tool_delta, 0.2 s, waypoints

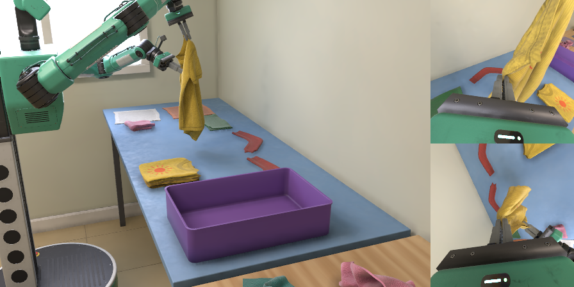R -121 231 1968, 35 94 4, -93 35 -13, 3. L -160 391 2063, 84 43 -31, -38 6 -92, 3. Base. Camera 740, -1 34 94, 100 2 0

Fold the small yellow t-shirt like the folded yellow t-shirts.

R499499501500499498499 L507489490490494506503 B500500500
